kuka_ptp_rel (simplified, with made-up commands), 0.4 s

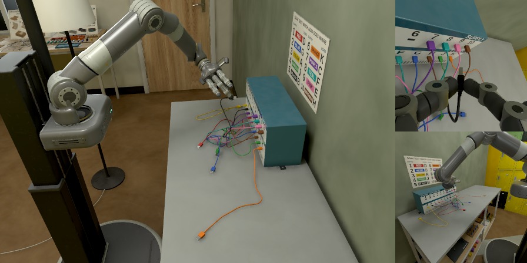R joints -25 54 27 86 132 -105 34, 662 226 250, 51 -70 -49, -33 -69 65, 5, tips 0 -16 176, 30 95 176, 0 12 178, -30 100 175. Torso joints 890. Base. Camera 510 -1015 893, 0 83 -55, 100 -4 -5

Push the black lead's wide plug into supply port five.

PTP_REL {A1 -6.96, A2 8.00, A3 -4.03, A4 -8.16, A5 0.53, A6 -10.17, A7 -6.25}
GRIP(0.0)
